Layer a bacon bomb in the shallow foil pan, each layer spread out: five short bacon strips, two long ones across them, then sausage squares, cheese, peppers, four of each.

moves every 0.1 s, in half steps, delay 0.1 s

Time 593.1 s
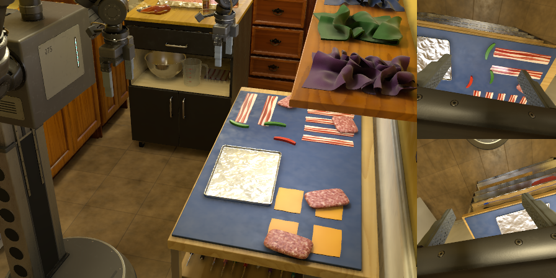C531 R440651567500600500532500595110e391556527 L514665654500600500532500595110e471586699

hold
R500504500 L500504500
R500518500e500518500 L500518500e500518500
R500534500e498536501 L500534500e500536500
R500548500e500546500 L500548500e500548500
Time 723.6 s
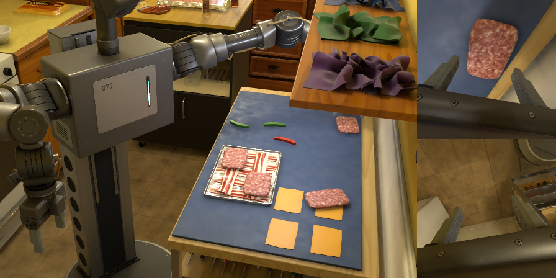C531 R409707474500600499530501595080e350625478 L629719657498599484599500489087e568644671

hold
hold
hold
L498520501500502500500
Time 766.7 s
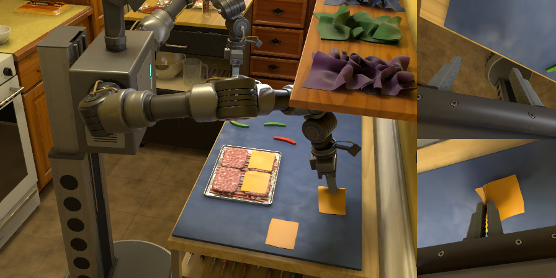C531 R591720544532595497476505403005e516637519 L527706706500600500499500400080e489626752

R507456519509500467500
R506456522507500468500
R504456522504498476500
R503460521503498483500
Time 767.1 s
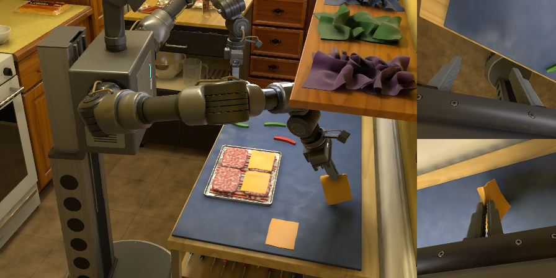C531 R593710548553585502479516403005e510633508 L527706706500600500499500400080e489626752

R502476514
hold
hold
hold
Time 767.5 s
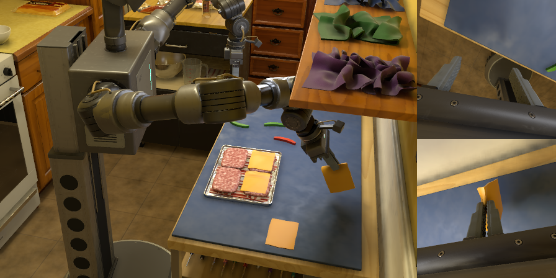C531 R593705551559580504481518403005e509631507 L527706706500600500499500400080e489626752

hold
hold
hold
hold
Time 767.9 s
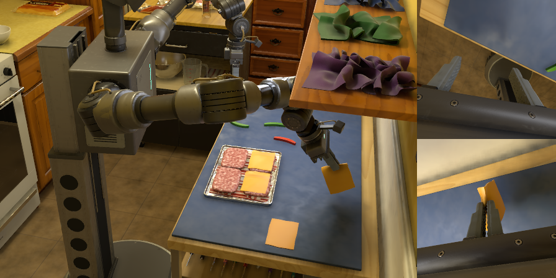C531 R593705551559580504481518403005e509631507 L527706706500600500499500400080e489626752

hold
hold
hold
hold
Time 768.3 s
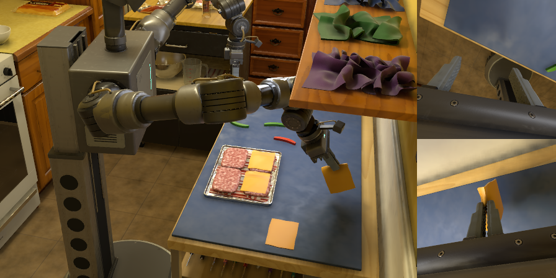C531 R593705551559581504481518403005e509631507 L527706706500600500499500400080e489626752

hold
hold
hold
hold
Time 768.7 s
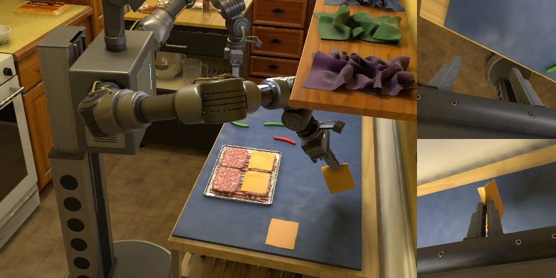C531 R593705551559581504481518403005e509631507 L527706706500600500499500400080e489626752

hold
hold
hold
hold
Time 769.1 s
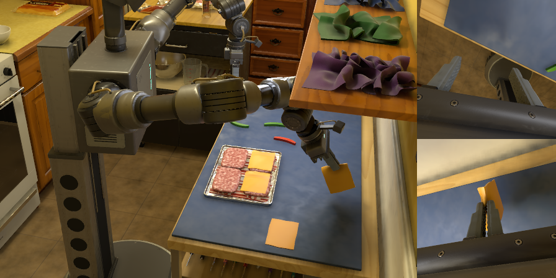C531 R593705551559581504481518403005e509631507 L527706706500600500499500400080e489626752

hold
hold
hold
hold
